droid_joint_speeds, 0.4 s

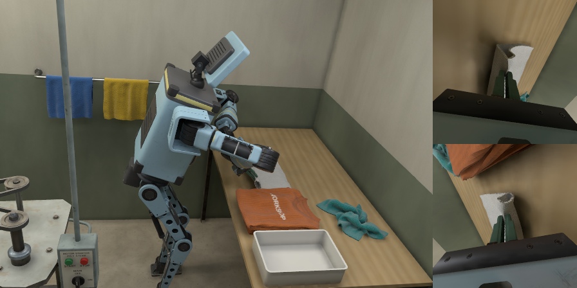R joints 101 24 -122 130 18 -91 30, 409 -91 869, 72 2 -70, -70 -1 -72, 4. L joints 91 29 -112 131 13 -94 21, 408 96 867, 71 -2 -70, 70 0 71, 5. Torso joints 460. Base. Camera -169 -1777 1981, 18 86 -47, 98 -15 11

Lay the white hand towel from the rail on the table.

[-0.17, -0.07, -0.12, 0.02, -0.21, -0.15, 0.14, 1.00, -0.15, -0.06, -0.14, 0.02, -0.21, -0.12, 0.11, 1.00, 0.000, 0.000, 0.000, 0.000]
